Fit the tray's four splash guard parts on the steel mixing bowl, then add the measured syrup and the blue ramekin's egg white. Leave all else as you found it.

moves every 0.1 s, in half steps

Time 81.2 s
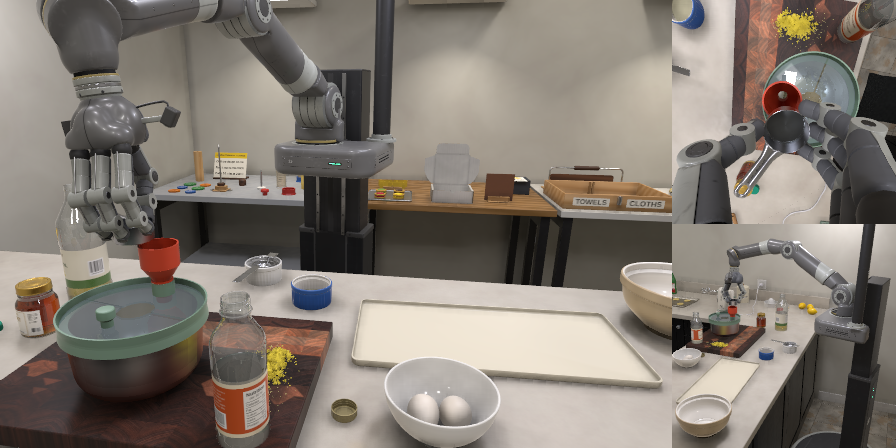C516 R427543416514599500493501400052t500465675i530526677m500540678r470529677e454458507

hold
hold
hold
hold
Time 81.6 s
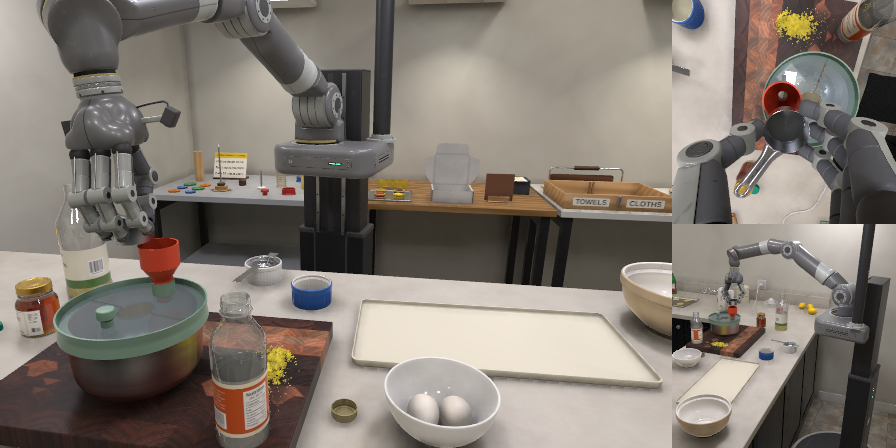C516 R427543416514599500493501400052t500465675i530526677m500540678r470529677e454458507

Rt500512498m500481496
hold
hold
hold
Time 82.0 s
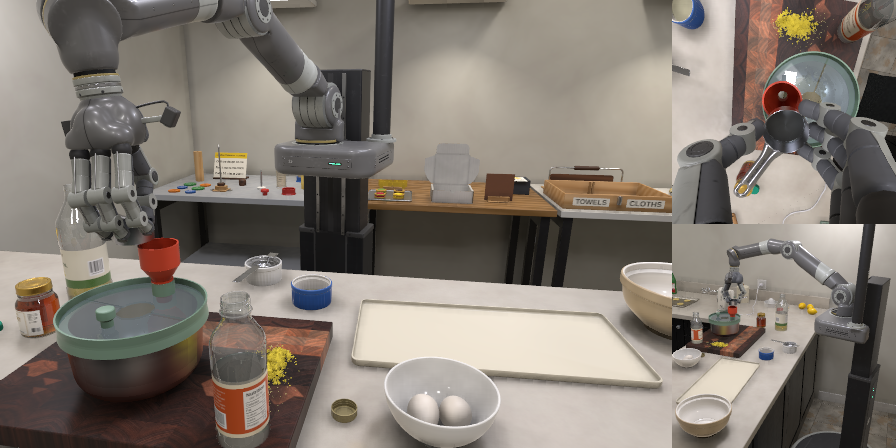C516 R427543416514599500493501400052t500464676i530526677m500539678r470529677e454458507

hold
hold
hold
hold
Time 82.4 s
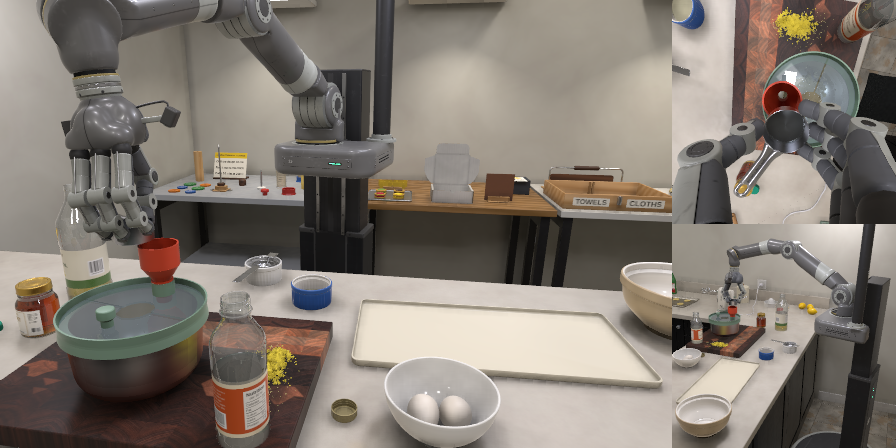C516 R427543416514599500493501400052t500464676i530526677m500539678r470529677e454458507

hold
hold
hold
hold
